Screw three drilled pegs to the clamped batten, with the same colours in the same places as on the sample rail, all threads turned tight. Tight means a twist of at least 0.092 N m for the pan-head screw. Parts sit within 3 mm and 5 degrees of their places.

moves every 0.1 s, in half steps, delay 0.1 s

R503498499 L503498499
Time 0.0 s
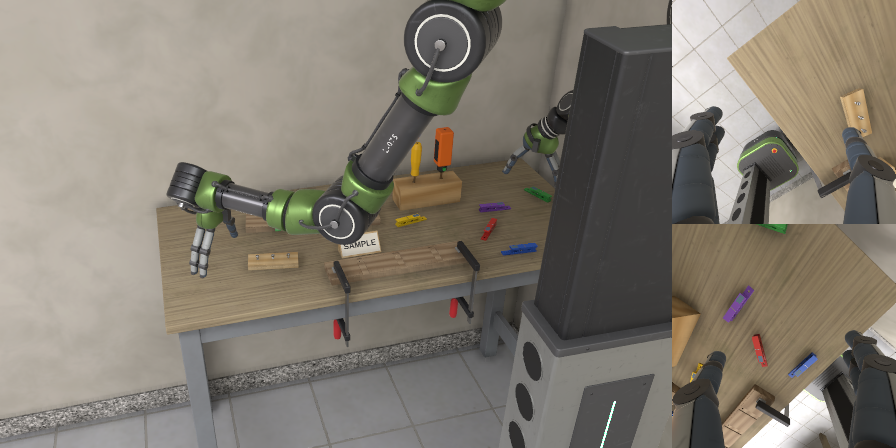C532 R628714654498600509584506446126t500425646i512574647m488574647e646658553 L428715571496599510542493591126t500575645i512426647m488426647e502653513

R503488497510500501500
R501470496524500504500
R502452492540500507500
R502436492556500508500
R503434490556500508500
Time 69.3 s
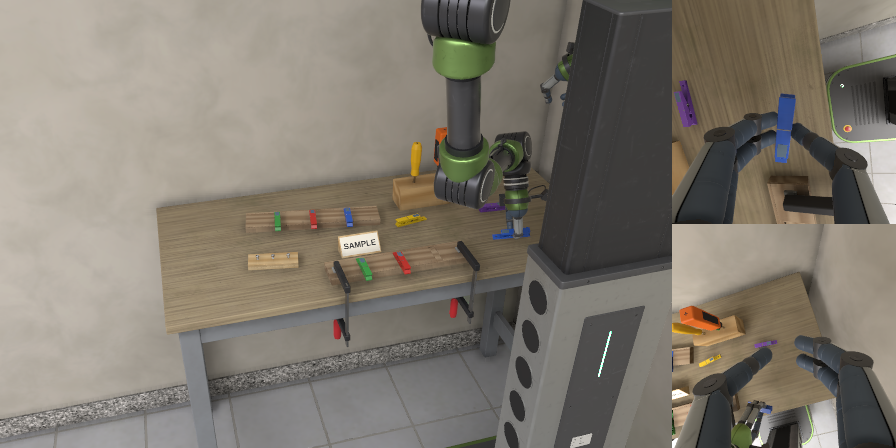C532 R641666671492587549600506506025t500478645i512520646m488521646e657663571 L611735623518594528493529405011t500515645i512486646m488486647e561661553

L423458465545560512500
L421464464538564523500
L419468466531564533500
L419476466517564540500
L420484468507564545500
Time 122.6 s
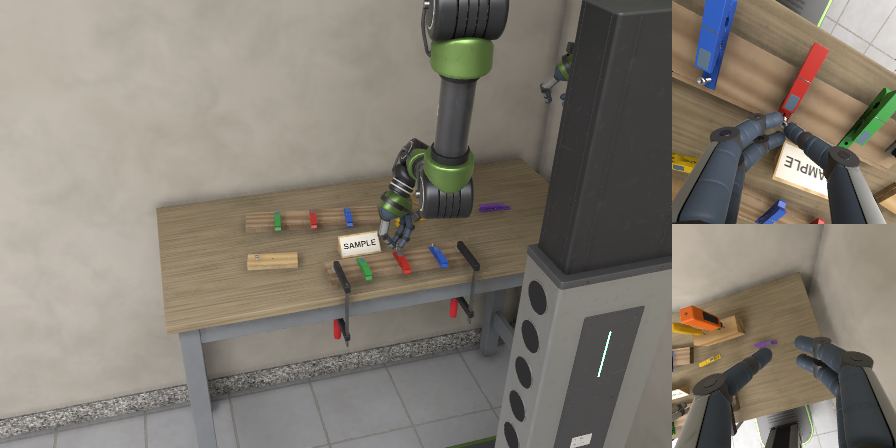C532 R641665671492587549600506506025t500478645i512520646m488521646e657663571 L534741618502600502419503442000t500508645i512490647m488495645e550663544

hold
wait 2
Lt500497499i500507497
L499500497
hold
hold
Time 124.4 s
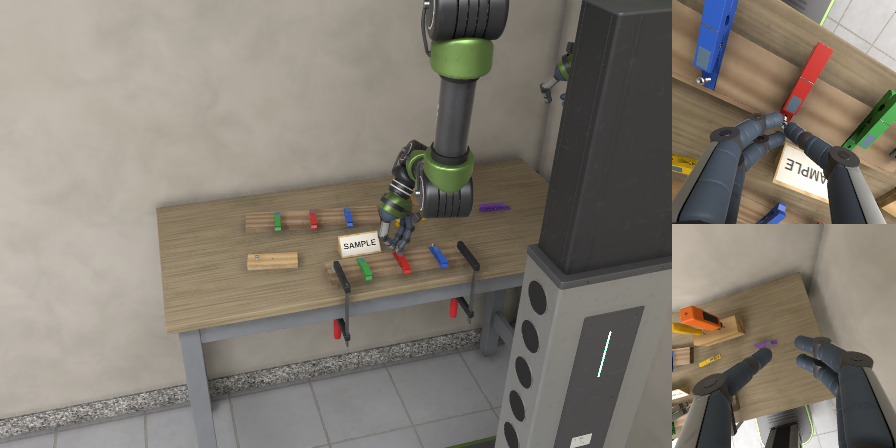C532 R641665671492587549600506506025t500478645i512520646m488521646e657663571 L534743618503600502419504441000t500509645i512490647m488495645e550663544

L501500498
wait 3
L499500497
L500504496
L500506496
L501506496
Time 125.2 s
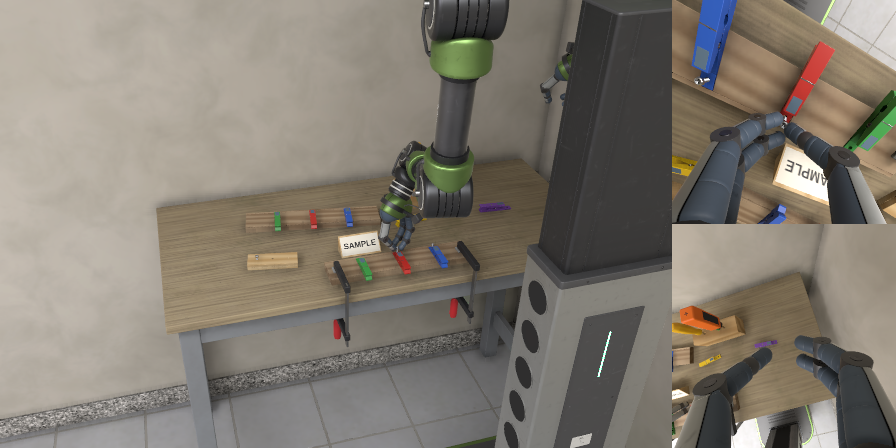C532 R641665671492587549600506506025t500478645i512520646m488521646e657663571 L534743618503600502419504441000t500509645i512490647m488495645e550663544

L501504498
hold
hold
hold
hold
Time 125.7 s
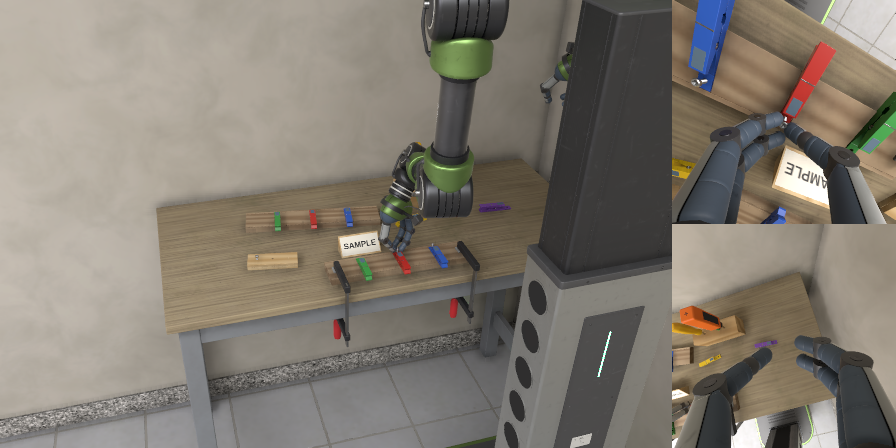C532 R641665671492587549600506506025t500478645i512520646m488521646e657663571 L534744618503600502419504441000t500509645i512490647m488495645e550663544

hold
hold
L501494498
L501486498
L500480500
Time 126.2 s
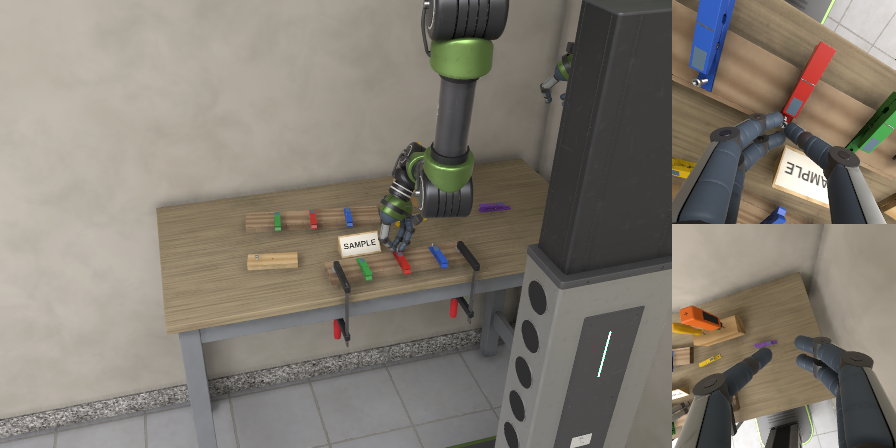C532 R641665671492587549600506506025t500478645i512520646m488521646e657663571 L534744618503600502419504441000t500509645i512490647m488495645e550663544

L498476499
hold
hold
L501496498
hold
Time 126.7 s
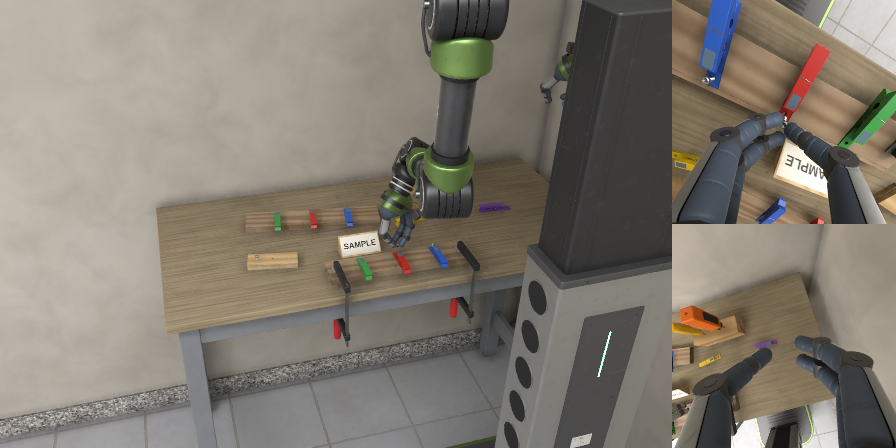C532 R641665671492587549600506506025t500478645i512520646m488521646e657663571 L534741618503600502419504441000t500509645i512490647m488495645e550663543

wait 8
L501506498
L499512497500502500500
L499516497
L499512497
L501508498
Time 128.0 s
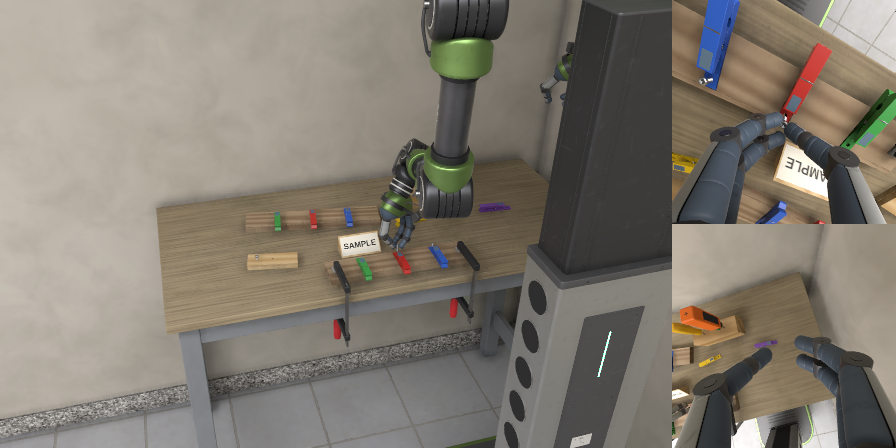C532 R641665671492587549600506506025t500478645i512520646m488521646e657663571 L534742618503600502419504442000t500509645i512490647m488495645e550663544

hold
L501500498
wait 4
L501502498
L500504496
L500506496
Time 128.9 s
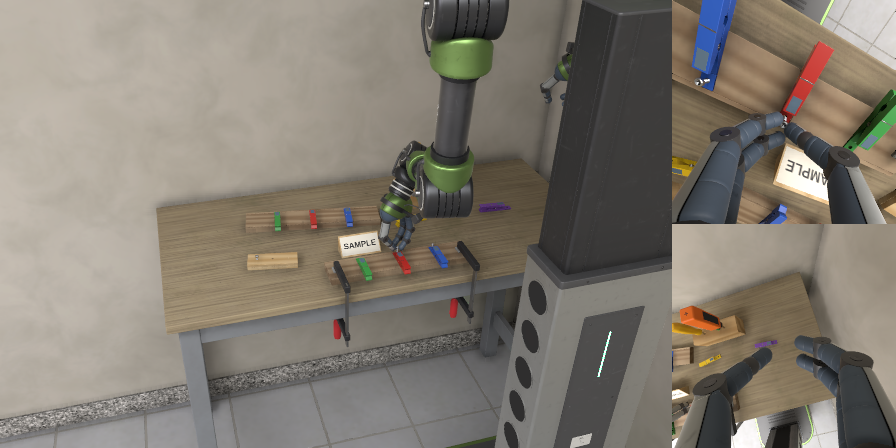C532 R641665671492587549600506506025t500478645i512520646m488521646e657663571 L534743618503600502419504442000t500509645i512490647m488495645e550663544

L500506496
L501504498
hold
hold
hold
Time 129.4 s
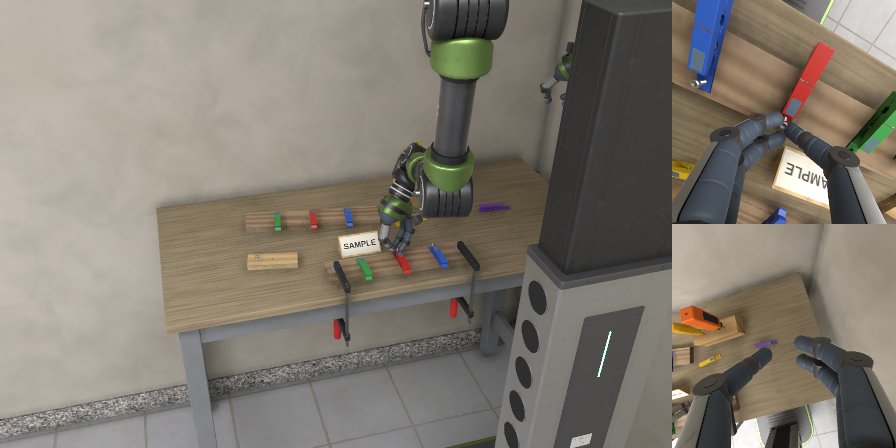C532 R641665671492587549600506506025t500478645i512520646m488521646e657663571 L534744618503600502419504442000t500509645i512490647m488495645e550663544

hold
hold
hold
L499494497
L499488497
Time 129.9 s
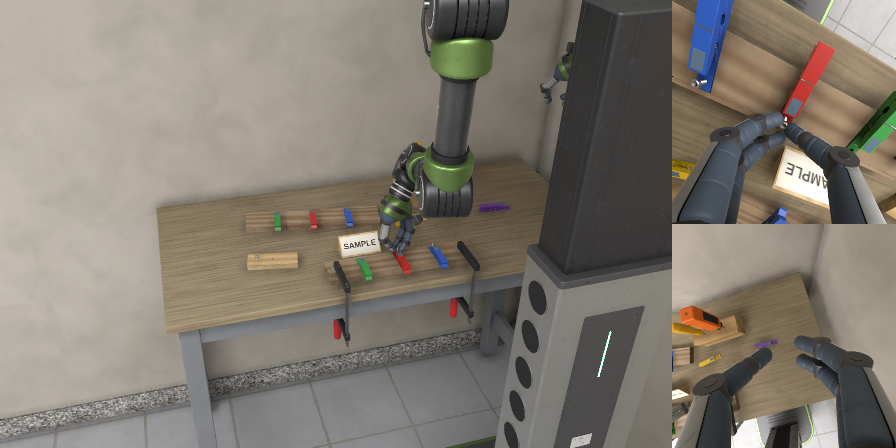C532 R641665671492587549600506506025t500478645i512520646m488521646e657663571 L534744618503600502419504442000t500509645i512490647m488495645e550663544

L500480500
L500478500
L500482500
hold
hold
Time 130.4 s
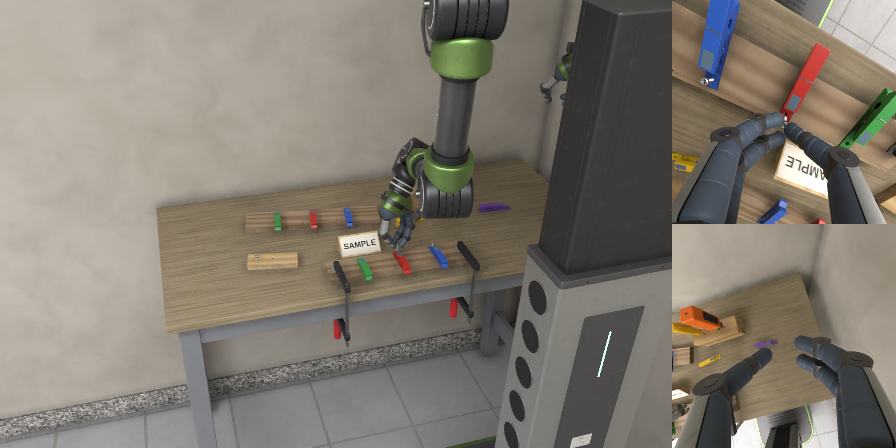C532 R641665671492587549600506506025t500478645i512520646m488521646e657663571 L534741618503600502419504442000t500509645i512490647m488495645e550663543

hold
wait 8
L501506498
L501512498500498500500
L501514498
L501512498
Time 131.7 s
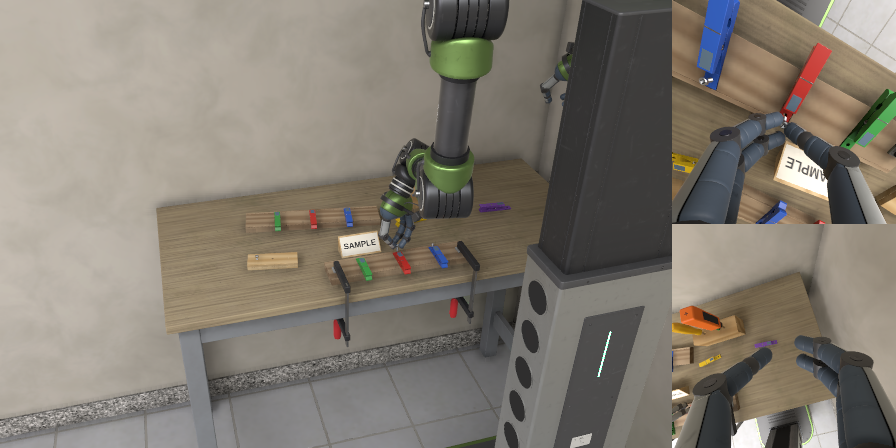C532 R641665671492587549600506506025t500478645i512520646m488521646e657663571 L534742618503600502419504441000t500509645i512490647m488495645e550663544

hold
hold
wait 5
L499502497
L499504497
L499504497
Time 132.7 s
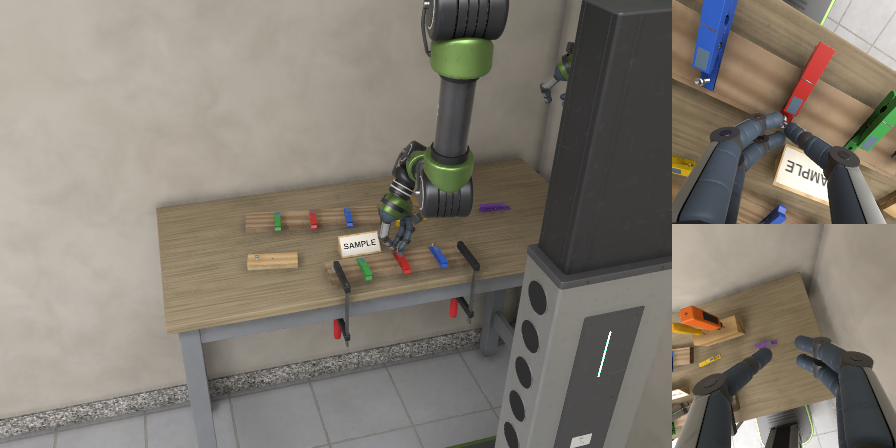C532 R641665671492587549600506506025t500478645i512520646m488521646e657663571 L534743618503600502419504441000t500509645i512490647m488495645e550663544

L499504497
L499504497
hold
hold
hold
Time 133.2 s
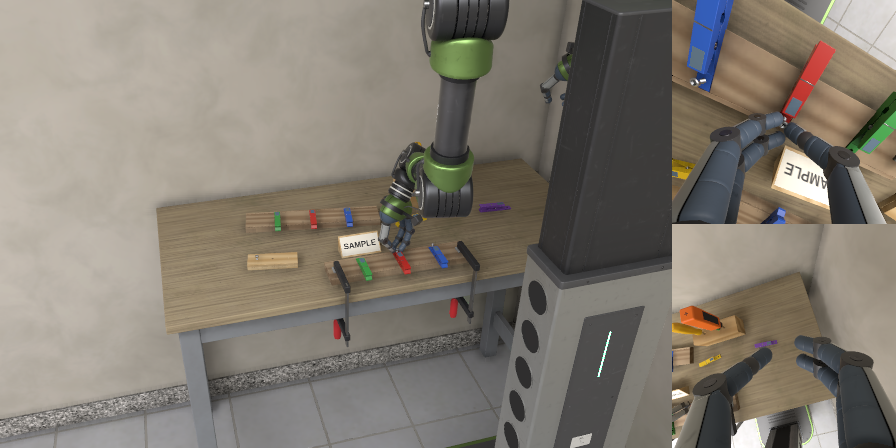C532 R641665671492587549600506506025t500478645i512520646m488521646e657663571 L534745618503600502419504441000t500509645i512490647m488495645e550663544

hold
hold
hold
L503500499
L504502500
hold
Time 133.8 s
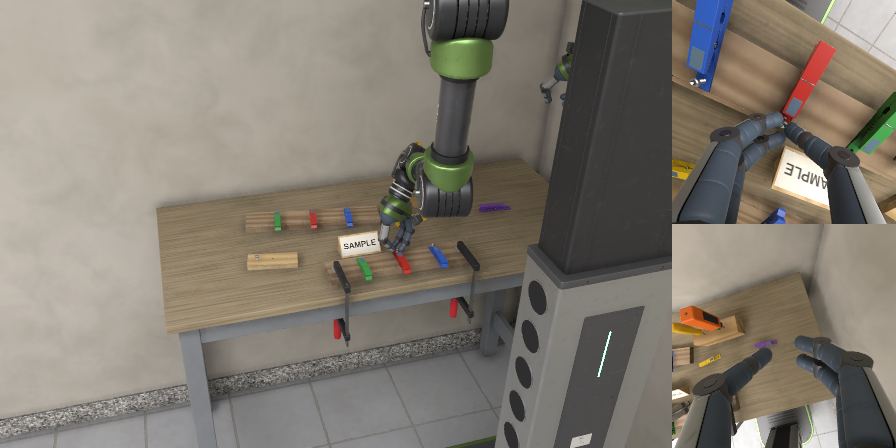C532 R641665671492587549600506506025t500478645i512520646m488521646e657663571 L534745618503600502419504441000t500509645i512490647m488495645e550663544

L503502499
L501502498
L499502497
L497502497
hold
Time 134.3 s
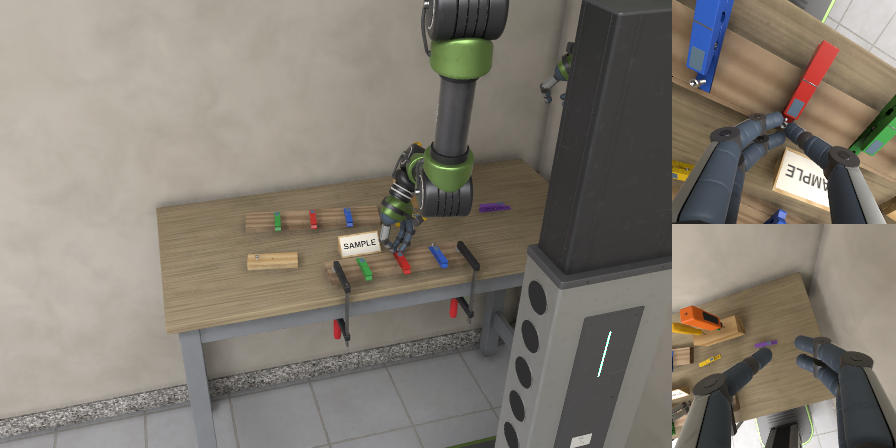C532 R640665671492587549600506506025t500478645i512520646m488521646e657663571 L534745618503600502419504441000t500509645i512490647m488495645e550663545

L497500497
hold
L501500498
hold
L503502499
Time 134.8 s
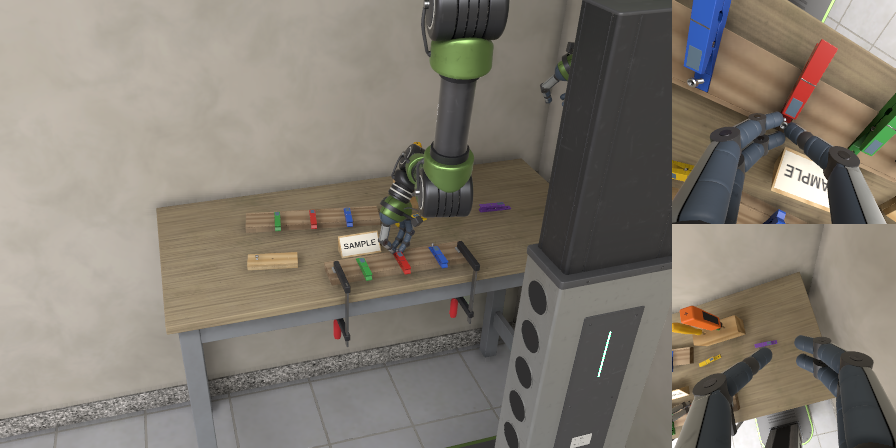C532 R641665671492587549600506506025t500478645i512520646m488521646e657663571 L534745618503600502419504441000t500509645i512490647m488495645e550663545

L503500499
L503500499
hold
hold
L498502499
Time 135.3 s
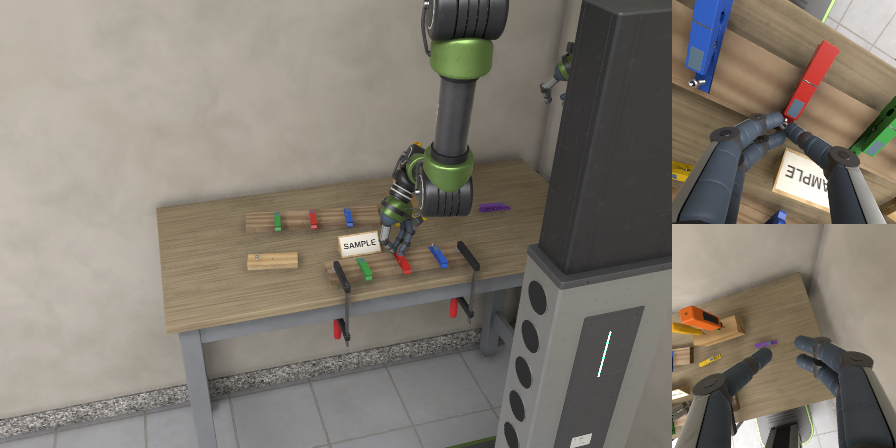C532 R641665671492587549600506506025t500478645i512520646m488521646e657663571 L534745618503600502419504441000t500509645i512491647m488495645e550663545

hold
hold
hold
hold
hold
hold
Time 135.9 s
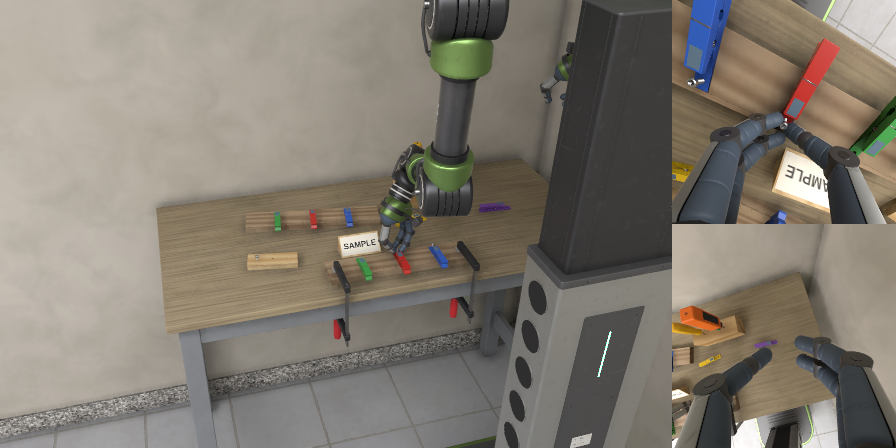C532 R641665671492587549600506506025t500478645i512520646m488521646e657663571 L534746618503600502419504441000t500509645i512491647m488495645e550663545

hold
L501496498
L501492498
hold
hold
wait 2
